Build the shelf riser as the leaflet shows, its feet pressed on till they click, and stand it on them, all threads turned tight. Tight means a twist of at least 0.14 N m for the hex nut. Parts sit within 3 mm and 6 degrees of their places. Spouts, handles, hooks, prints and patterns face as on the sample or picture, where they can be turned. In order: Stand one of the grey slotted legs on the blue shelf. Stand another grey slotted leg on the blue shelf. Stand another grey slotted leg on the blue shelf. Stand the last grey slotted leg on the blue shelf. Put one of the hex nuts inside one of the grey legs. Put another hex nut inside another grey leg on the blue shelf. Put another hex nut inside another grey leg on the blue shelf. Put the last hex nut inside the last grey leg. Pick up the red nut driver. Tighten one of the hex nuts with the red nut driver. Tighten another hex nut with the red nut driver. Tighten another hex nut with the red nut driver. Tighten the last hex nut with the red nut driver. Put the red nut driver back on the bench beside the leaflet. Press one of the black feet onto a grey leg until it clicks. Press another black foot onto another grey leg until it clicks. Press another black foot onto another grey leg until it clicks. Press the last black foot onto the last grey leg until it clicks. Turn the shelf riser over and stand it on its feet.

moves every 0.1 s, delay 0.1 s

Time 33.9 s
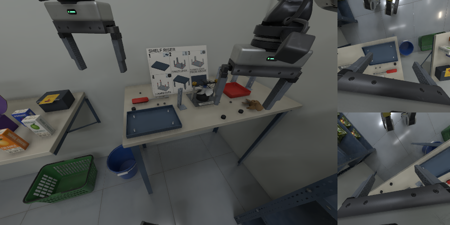C540 R545543308500600500401500516110e605505271 L455527327500600500401500516110e402485280 E509540

hold
R500498500 L500498500
R500491500e500491500 L500491500e500491500
R500483500e500482500 L500483500e500482500
R500477500e500478500 L500477500e500478500
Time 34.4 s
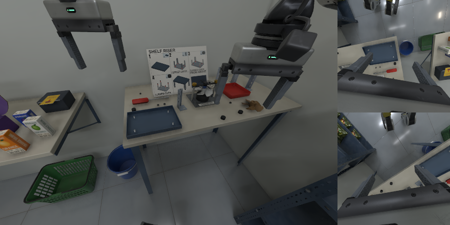C540 R545542308500600500401500516110e605505271 L455527327500600500401500516110e402485280 E509540

R500474500e499477500 L500474500e501477500
R500475500e499477500 L500475500e501477500
R500478500e500478500 L500478500e500478500
R500480500e500479500 L500480500e500479500
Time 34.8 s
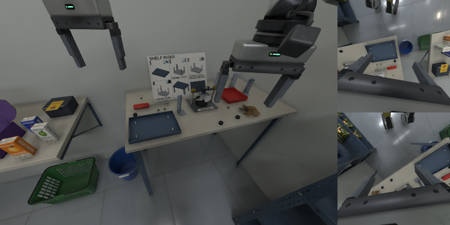C540 R545541308500600500401500516110e604506271 L455525327500600500401500516110e402486280 E509540

R500481500e500480500 L500481500e500480500
R500484500e501482500 L500484500e499481500
R500491500e501487500 L500491500e498487501
hold
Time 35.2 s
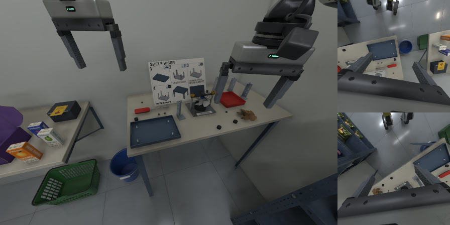C540 R545543308500600500401500516110e605505271 L455527327500600500401500516110e402485280 E509540

R500500500 L500500500
hold
hold
hold
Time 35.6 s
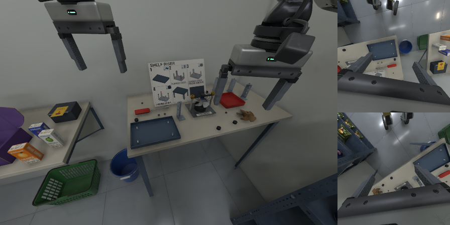C540 R545543308500600500401500516110e605505271 L455527327500600500401500516110e402485280 E509540

E490499
E466495
E433491
E402487
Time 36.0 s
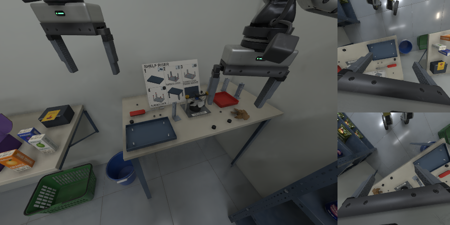C539 R531543314500600500400500499110e596506288 L438528318500600500400500498110e394486262 E499539

E382485
E379484
E393486
E423490
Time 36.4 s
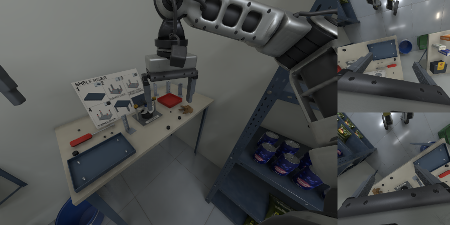C535 R485545318500600500413500451110e555507327 L403529277500600500413500450110e391487206 E470535

hold
hold
hold
hold
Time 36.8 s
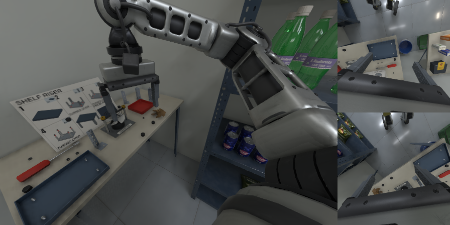C535 R476545316500600500418500442110e545507332 L399529267500600500419500442110e394487196 E464534

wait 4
L499499499
L496499497500498501500
L493498494501497501500
L490497491501496501500e502499489
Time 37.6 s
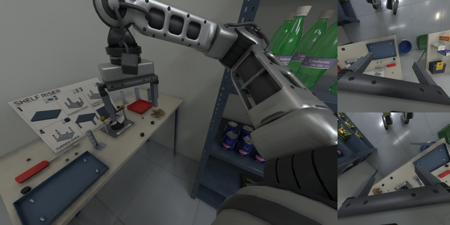C535 R476545316500600500418500442110e545507332 L397529265499600501420500440110e394488194 E464534

L488496488501495501500e504497487
L486495485501494502500e503498484
L484495482501493502500e502500482
L483496480501492502500e503502480
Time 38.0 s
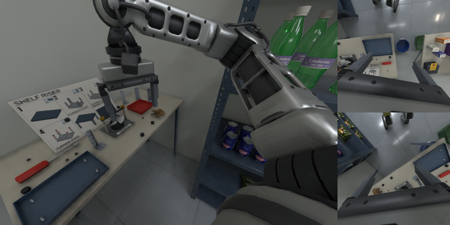C535 R476545316500600500418500442110e545507332 L390527258496600503427499432110e395487187 E464534

L482496477502491501500e503503477
L481496475502491501500e504504475
L481498473502491501500e504506474
L482500471503490500500e504509473
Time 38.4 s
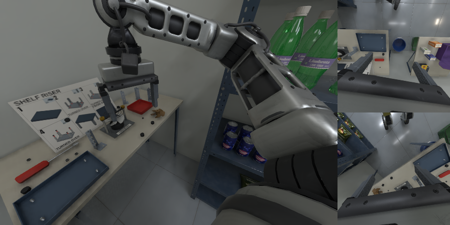C535 R476545316500600500418500442110e545507332 L381525246494600506437501422110e397489176 E464534

L483502470503490499500e504511472
L484505470503490498500e503514473
L485508471503490497500e502517474
L488511472504491496500e502520475
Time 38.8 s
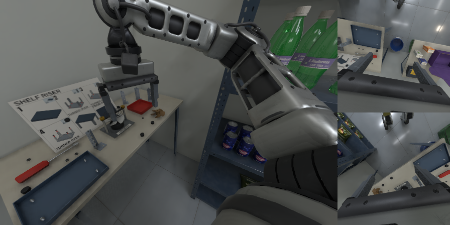C535 R476545316500600500418500442110e545507332 L374528233497599511450508414110e398496164 E464534

L490514474504493495500e502522477
L492516478504494495500e500524480
L495519483504495494500e498526483
L498522487503496493500e497527487
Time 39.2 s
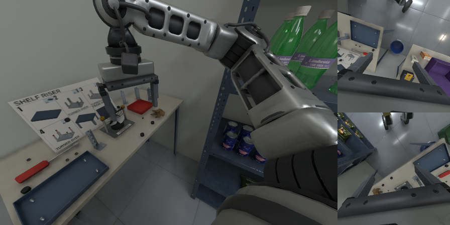C535 R476545316500600500418500442110e545507332 L372535225504598517458517411110e398507154 E464534

L500523492503498493500e496528491
L503522498503500494500e494529495
L505522503503502494500e492527500
L507522508503503494500e491527503
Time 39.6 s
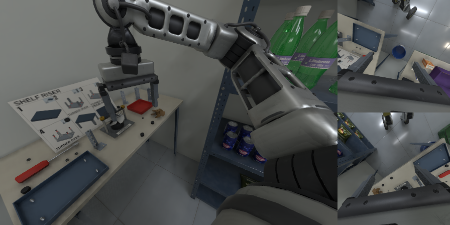C535 R476545316500600500418500442110e545507332 L373545223514597522461526412110e395520152 E464535

L509520512502504495500e490526506
L511518515501506496500e487523512
L512515518501508497500e487520515
L513512521500508498500e487518518
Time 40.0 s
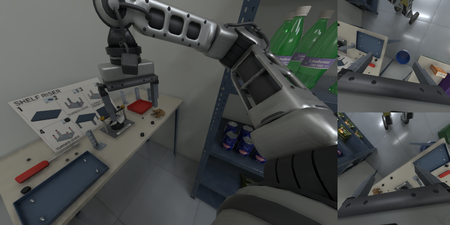C535 R476545316500600500418500442110e545507332 L377553230522595523455531416110e390530156 E464534

Re500500500 L514510522500509499500e487513520
L514507522499510500500e487509521
Re500499499 L514504521499509502500e489504522
L514504520498509503500e489502521
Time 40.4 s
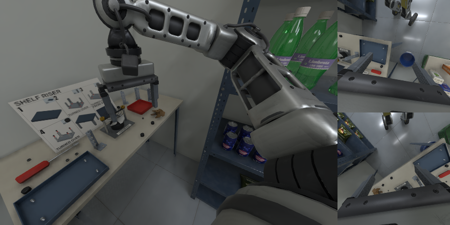C535 R476545316500600500418500442110e545507332 L384557240525595518444529423110e385535166 E464534

Re500501500 L513501519498509504500e491498522
L513499518498509504500e491495522
Re500499500 L512498515497509505500e493492520
L510498513497508506500e495491518
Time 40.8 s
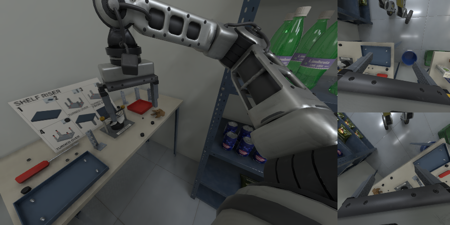C535 R476545316500600500418500442110e545507332 L389557247520597511431522431110e381533176 E464534

L509497512497507507500e496489516
L508497510497506506500e497488515
L506496508497505506500e498488513
L505496507498504506500e498491512
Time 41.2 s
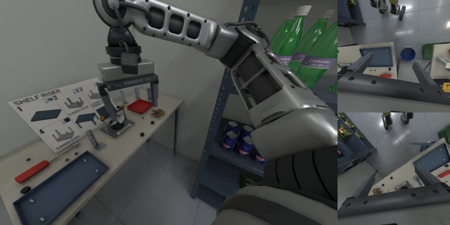C535 R476544316500600500418500442110e545507331 L393554252510599504423510437110e380527183 E464535

L504496506498504506500e499490510
L503497504498504505500e500490508
L502497503498503504500e500492507
L502498503498502504500
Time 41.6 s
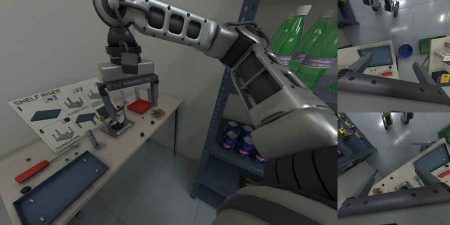C535 R476545316500600500418500442110e545507331 L394553254503600501419502441110e380523187 E464535

L501498502499501503500
hold
L500499500500500501500
L500500500
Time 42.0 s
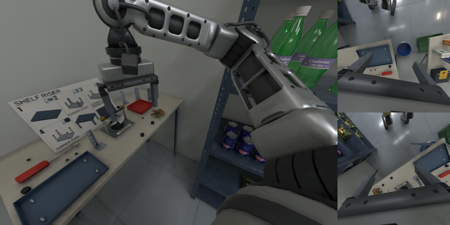C535 R476545316500600500418500442110e545507332 L394553254500600500419500442110e379523188 E464534

hold
hold
R494500498
R487499496
R476499494
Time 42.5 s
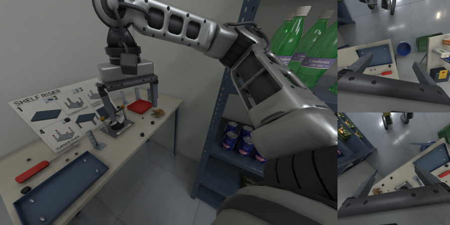C535 R474545316500600500418500442110e542507331 L394553255500600500419500442110e379523188 E464534

R467499491
R461498489
R458498488
R457498488
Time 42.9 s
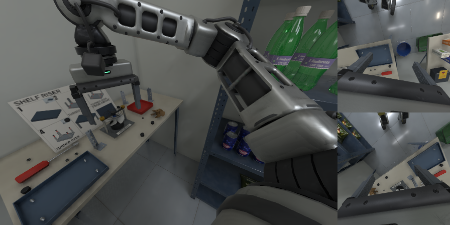C535 R460544312500600500418500442110e525505328 L394553255500600500419500442110e379523188 E464534

R458498488
R460498489
R465498490
R474499493
